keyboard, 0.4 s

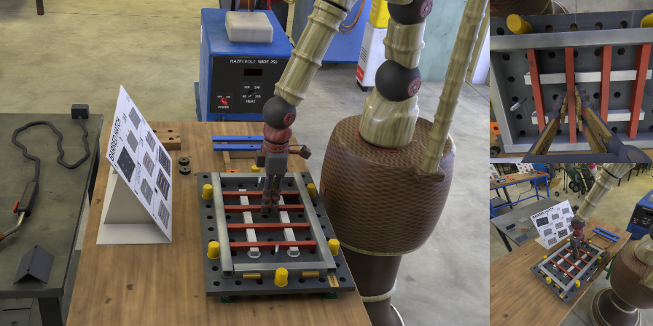R 127 855 1194, 0 100 0, 12 0 -99, 16. Base. Camera 933, 4 52 85, 100 -7 0

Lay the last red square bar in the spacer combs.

> f6 w1 z15
